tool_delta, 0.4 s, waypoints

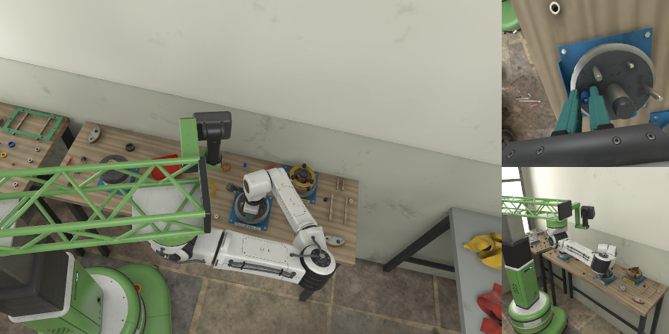R 121 1253 596, 1 100 1, 20 -1 98, 16. Base. Camera 1313, 8 84 54, 100 -10 0

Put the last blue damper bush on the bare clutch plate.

R501500491500500500512 B500500500
